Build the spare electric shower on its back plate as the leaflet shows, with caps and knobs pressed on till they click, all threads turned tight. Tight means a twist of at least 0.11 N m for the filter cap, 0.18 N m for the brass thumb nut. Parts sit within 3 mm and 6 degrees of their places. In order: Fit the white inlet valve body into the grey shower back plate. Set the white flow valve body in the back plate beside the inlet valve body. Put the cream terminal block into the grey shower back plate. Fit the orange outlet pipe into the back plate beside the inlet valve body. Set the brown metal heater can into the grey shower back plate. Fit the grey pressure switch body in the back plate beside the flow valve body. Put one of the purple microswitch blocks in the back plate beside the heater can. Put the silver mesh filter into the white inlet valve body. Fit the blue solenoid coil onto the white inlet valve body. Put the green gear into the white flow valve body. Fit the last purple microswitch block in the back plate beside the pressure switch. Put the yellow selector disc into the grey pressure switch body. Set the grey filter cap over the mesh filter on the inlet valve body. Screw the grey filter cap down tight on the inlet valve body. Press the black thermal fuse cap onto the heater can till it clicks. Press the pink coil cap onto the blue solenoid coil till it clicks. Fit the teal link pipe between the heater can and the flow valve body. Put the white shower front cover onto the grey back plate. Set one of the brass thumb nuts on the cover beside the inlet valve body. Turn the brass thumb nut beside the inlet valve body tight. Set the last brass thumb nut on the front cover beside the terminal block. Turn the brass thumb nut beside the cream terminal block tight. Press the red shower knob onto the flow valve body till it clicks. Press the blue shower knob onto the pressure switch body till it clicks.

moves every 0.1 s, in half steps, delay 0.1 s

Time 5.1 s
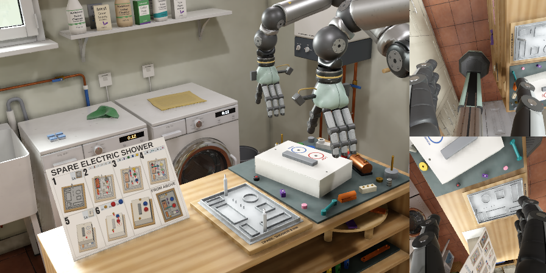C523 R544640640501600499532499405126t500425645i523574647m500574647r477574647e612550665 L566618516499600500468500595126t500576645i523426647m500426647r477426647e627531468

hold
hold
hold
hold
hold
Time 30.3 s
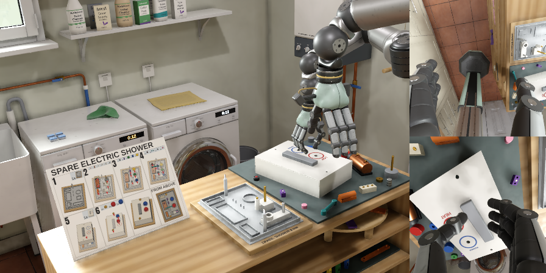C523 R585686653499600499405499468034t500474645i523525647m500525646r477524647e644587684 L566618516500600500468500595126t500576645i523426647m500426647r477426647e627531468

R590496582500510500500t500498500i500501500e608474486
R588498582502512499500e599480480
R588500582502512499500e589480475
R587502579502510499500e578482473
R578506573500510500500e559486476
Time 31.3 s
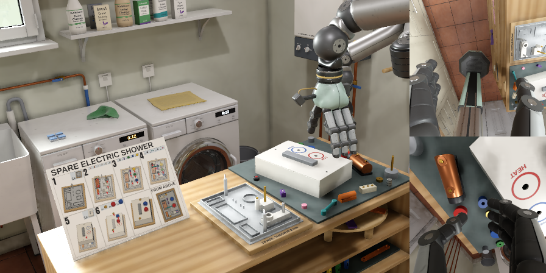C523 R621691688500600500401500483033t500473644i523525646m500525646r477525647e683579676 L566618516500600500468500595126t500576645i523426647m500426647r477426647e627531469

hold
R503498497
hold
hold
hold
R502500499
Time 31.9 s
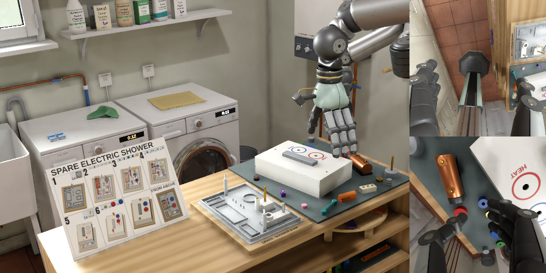C523 R621691688500600500401500483033t500473644i523525646m500525646r477525647e683579676 L566618516499600500468500595126t500576645i523426647m500426647r477426647e627531469

hold
R504498499
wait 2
B502502498
B507506493
B514512485
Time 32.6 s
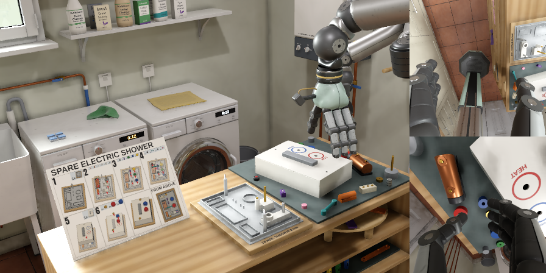C523 R621691688500600500401500484033t500473644i523525646m500525646r477525647e683579676 L566618516499600500468500595126t500576645i523426647m500426647r477426647e626531468

B523519476
B530525469
B537530463
B542534457
B546536452
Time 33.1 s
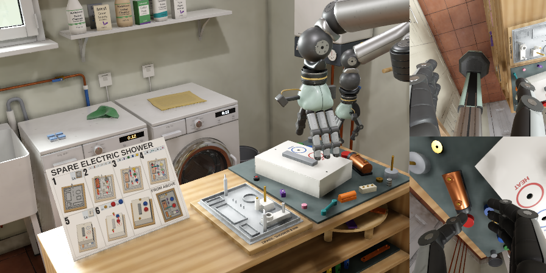C523 R625691680500600500400500492033t500473644i523525646m500525646r477525647e686579661 L557618514499600500476500597126t500576645i523426647m500426647r477426647e610531459

B549539449
B553541446
B553541445
B554542445
B551541447
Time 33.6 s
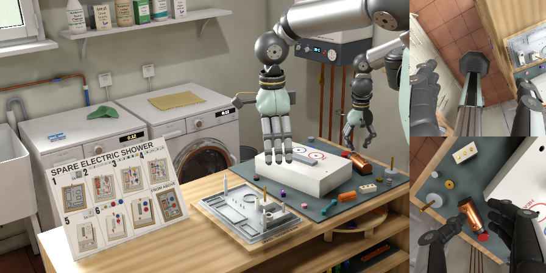C523 R632691661500600500401500511033t500473644i523525646m500525646r477525647e688579630 L533618511499600500494500600126t500576645i523426647m500426647r477426647e573531448

B549539450
B545536453
B541532458
B534527465
B528522471
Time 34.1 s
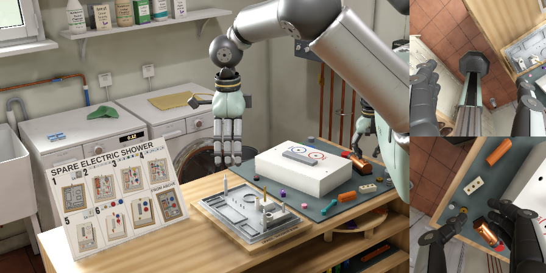C523 R634691641500600500404500530033t500473644i523525646m500525646r477525647e684579601 L508618512500600500514500599126t500576645i523426647m500426647r477426647e538531443

B520517478
B513511486
B505505494
hold
hold
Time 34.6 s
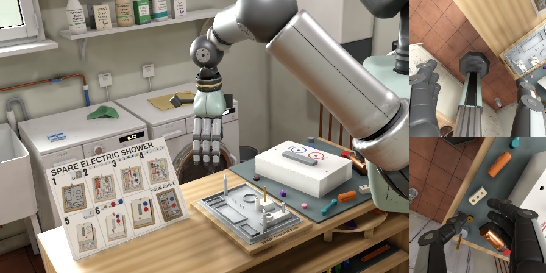C523 R634691632500600500407500538033t500473644i523525646m500525646r477525647e681579590 L497618515500600500522500597126t500576645i523426647m500426647r477426647e524531443

hold
hold
hold
hold
hold
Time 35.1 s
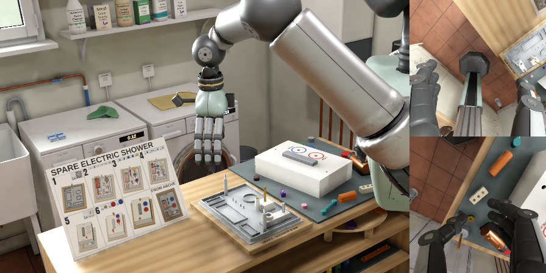C523 R634691632500600500407500538033t500473644i523525646m500525646r477525647e681579590 L497618515500600500522500598126t500576645i523426647m500426647r477426647e524531443

hold
hold
R502488499500508500500
R501482497500518500500
R501494497503532501500
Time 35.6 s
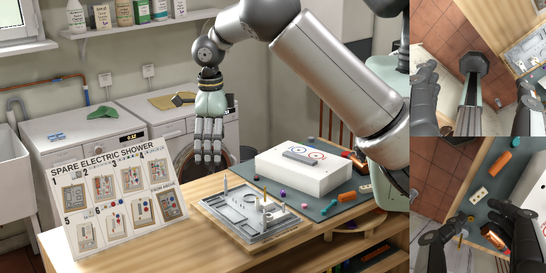C523 R634691632500600500408500538033t500473644i523525646m500525646r477525647e681579590 L497618515500600500522500598126t500576645i523426647m500426647r477426647e524531443

R503514497503542501500
R504528499501552502500
R504538500501558502500e500540506
R504546500503562501500e503546503
R504552499503562501500
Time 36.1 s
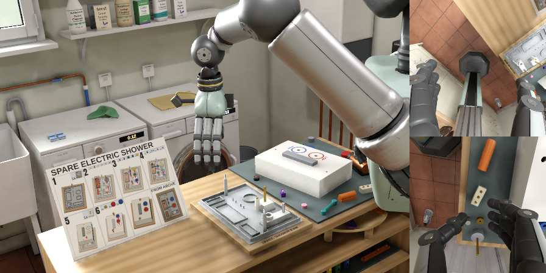C523 R635695633499600501432499574033t500473644i523525646m500525646r477525647e682584589 L497618515500600500522500598126t500576645i523426647m500426647r477426647e524531443

R501558497503554501500
R501562497503544501500
R501556497501528502500
R503544497501512502500
R503524497
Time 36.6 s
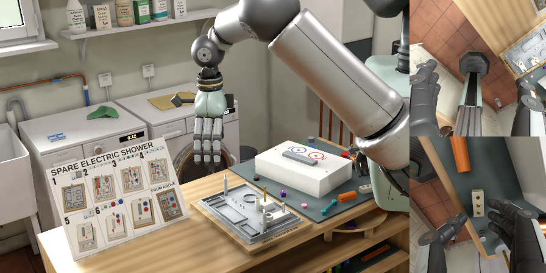C523 R635711633499600503472497596033t500473644i523525646m500525646r477525647e681595591 L497618515500600500522500598126t500576645i523426647m500426647r477426647e524531443

hold
hold
hold
hold
R498506501e500512500
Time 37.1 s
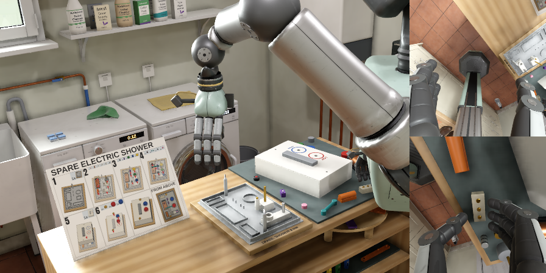C523 R635714633499600503473497596033t500473644i523525646m500525646r477525647e681597592 L497618515500600500522500598126t500576645i523426647m500426647r477426647e524531443

R494514502502500499500
R496524501
R499530498t500501500i500499500m500499500r500498500
R501520497t500504500i500495500m500496500r500495500
Rt500508500i500492500m500492500r500491500
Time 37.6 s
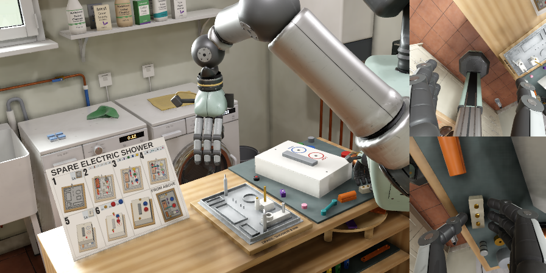C523 R634718634499600504473496596033t500473644i523525646m500525646r477525647e679600593 L497618515500600500522500598126t500576645i523426647m500426647r477426647e524531443

Rt500510500i500490500m500490500r500495500
Rt500504500i500496500m500496500r500495500
Rt500499500i500501500r500499500
Rt500507498i500497499m500497499r500495499
Rt500515494i500492497m500493497r500492497
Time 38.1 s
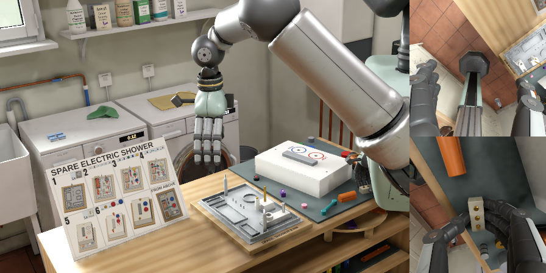C523 R634720633499600504473496596022t500479645i523518647m500518647r477518647e679601593 L497618515500600500522500598126t500576645i523426647m500426647r477426647e524531443

R501494497t500522491i500489496m500490496r500489496
R501474497t500520491i500489496m500490496
R497448497i500489496m500489496r500489496
R477424496501498502500m500489497
R453410494e498468505
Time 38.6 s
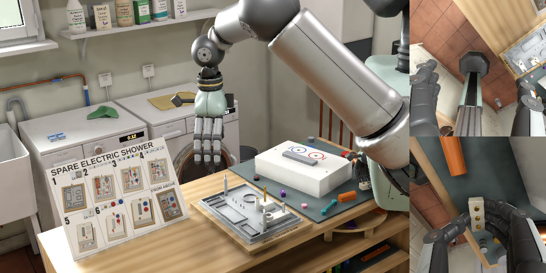C523 R634715633499600504473496596018t500481644i523517646m500517646r477517646e680598592 L497618515500600500522500598126t500576645i523426647m500426647r477426647e524531443

R422424491500496500500e481484529
R396444490499494498500e457498557
R381466491499492498500e439510572
R374480489500492500500
R372484488500492500500
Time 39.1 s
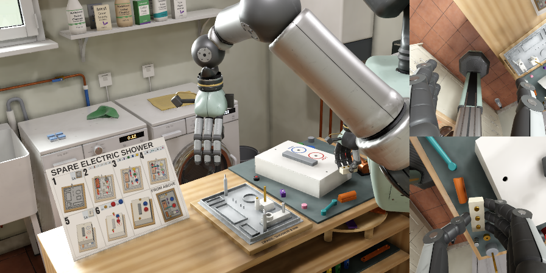C523 R611698631499600504468496595018t500481644i523517646m500517646r477517647e673594602 L497618515500600500522500598126t500576645i523426647m500426647r477426647e524531443

R377486486498492501500
R373484485499492503500e393510568
R376484487501494502500e386508560
R376486487500492500500e378504552
R374486487500492500500
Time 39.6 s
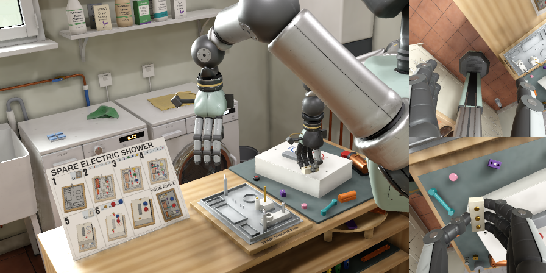C523 R580695629499600503462496593018t500481644i523517646m500517646r477517646e646596621 L497619515500600500522500598126t500576645i523426647m500426647r477426647e524531443

R378486488500492500500
R374486487501492502500
R376486488501494502500
R376484487501494502500
R376484487502492499500
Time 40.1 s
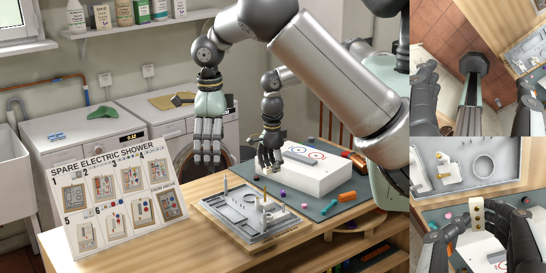C523 R542691625498600503455497589018t500481644i523517646m500517646r477517647e611594629 L497618515500600500522500597126t500576645i523426647m500426647r477426647e524530443

R378486488502492499500e373492481
R378492488501492502500e379492472
R381502489501492502500e378500464
R393534488501494502500e385514453
R410564488501494502500e395534447 Le498502505
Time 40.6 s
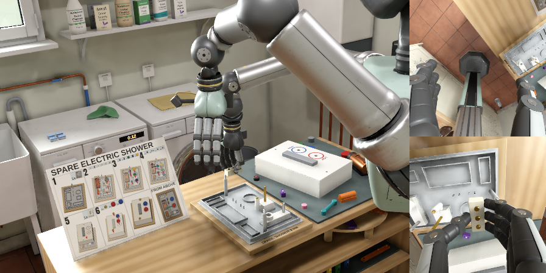C523 R508690622499600503449497586018t500481644i523517646m500517646r477517647e578593623 L497618515500600500522500598126t500576645i523426647m500426647r477426647e524531443

R444580493e422548456
R475578496e452546469
R494562500
R502544499
R504522499
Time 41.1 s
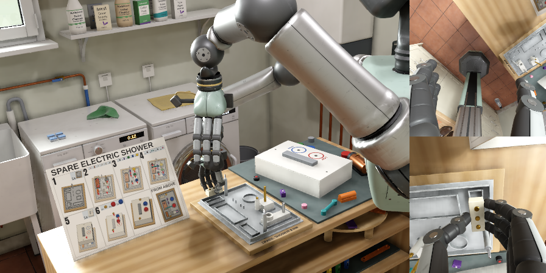C523 R493709621499600502447497585018t500481644i523517646m500517646r477517647e560602613 L497618515500600500522500598126t500576645i523426647m500426647r477426647e524530443

hold
hold
hold
hold
hold
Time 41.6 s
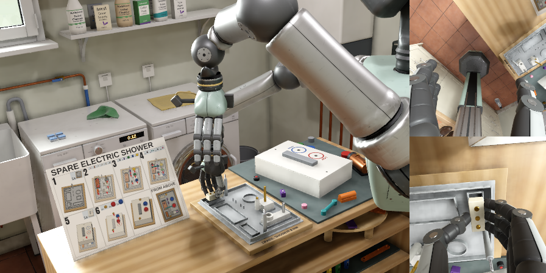C523 R493713621498600503447497585018t500481644i523517646m500517646r477517647e560604612 L497618515500600500522500598126t500576645i523426647m500426647r477426647e524530442

hold
R503494497
R503494497
R503496497
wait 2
R500502496502498499500
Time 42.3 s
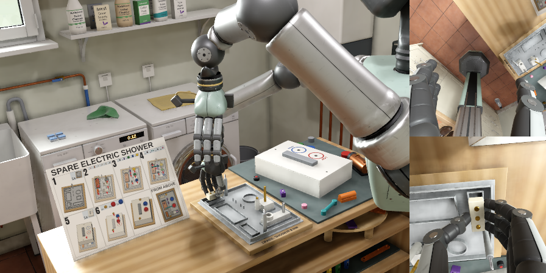C523 R493712621498600503447497585018t500481644i523517646m500517646r477517647e560604613 L497618515500600500522500598126t500576645i523426647m500426647r477426647e524530443

R500508494504498500500
R500510494
R500510496t500519492i500489497m500488496
R501508497
R503506497
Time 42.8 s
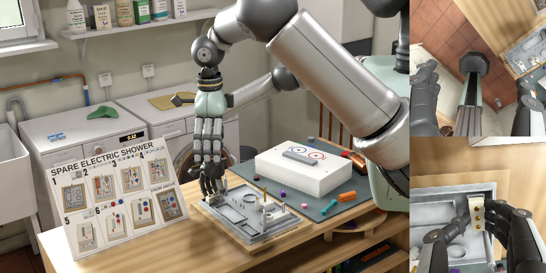C523 R493715620498600504446495584018t500481644i523517646m500517646r477517646e559605612 L497618515500600500522500598126t500576645i523426647m500426647r477426647e524530443

R503504497
R501502497
R501500497
hold
hold
R503500497501500502500
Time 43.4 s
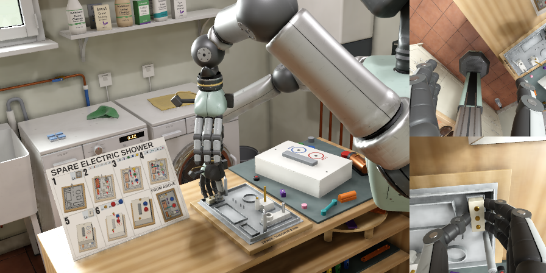C523 R493717620498600504446495584018t500481644i523517647m500517646r477517646e559606611 L497618515500600500522500598126t500576645i523426647m500426647r477426647e524530443

R503502497501500504500t500514495i500492497m500491497r500491497
Rt500505498i500497499m500497499r500497499
Rt500499500i500501500m500501500r500501500
hold
Ri500501500m500501500r500501500
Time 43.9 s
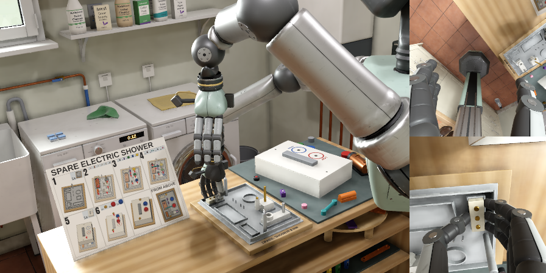C523 R493717620496600505446494584020t500480644i523518647m500517646r477517647e560607612 L497618515500600500522500598126t500576645i523426647m500426647r477426647e524530443

Rt500499500i500501500m500501500r500501500
Rt500497500i500503500m500503500r500503500
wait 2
Ri500502500m500502500r500502500
R501492497
R503472497
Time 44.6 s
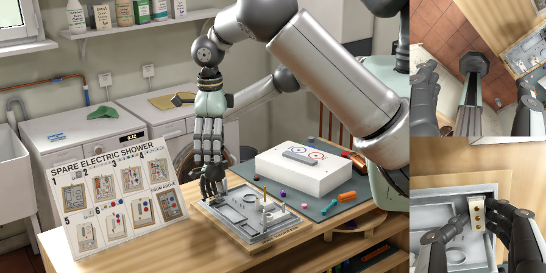C523 R493717620496600505446494584027t500476644i523522647m500521647r477521647e560607612 L497618515500600500522500598126t500576645i523426647m500426647r477426647e524530443

R505448496
R514422497500492500500
R529404498499480498500t500499501m500501500r500501500
R557412498501462497500e556448537
R581436495500446496500e570456538
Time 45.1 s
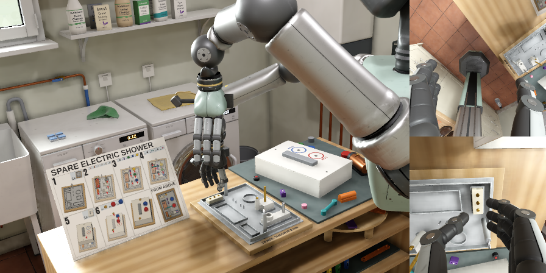C523 R494705620496600505442494582029t500476644i523523647m500522647r477522647e566599617 L497618515500600500522500597126t500576645i523426647m500426647r477426647e524530443

R592464496500436496500
R593486497500434496500
R595500497500434494500
R592502496500434494500
R593504497500434496500
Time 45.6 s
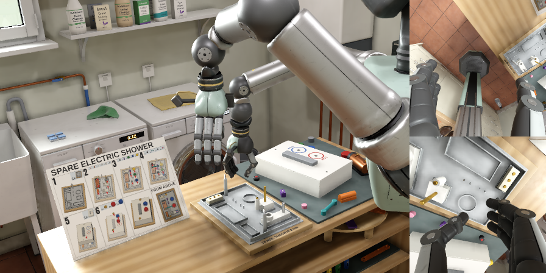C523 R519693620496600503406495534030t500475645i523523647m500523647r477523647e589592626 L497618515500600500522500598126t500576645i523426647m500426647r477426647e524531443

R595504497499434496500
R597504496499434496500
R595504497499434498500
R593506497499434498500
R593506497499434496500
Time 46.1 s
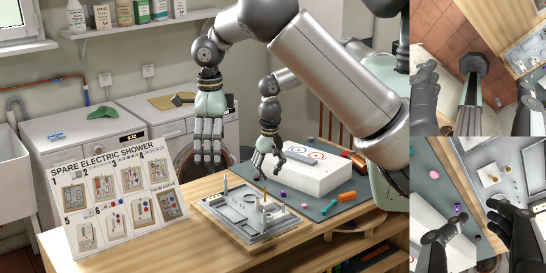C523 R545695620497600502404498473030t500475645i523523647m500523647r477523647e614594629 L497618515500600500522500598126t500576645i523426647m500426647r477426647e524531442

R595504497499432496500
R592504496499432498500e592514477
R594504495499432498500
R592504496497434499500
R595504497497434499500e579492466
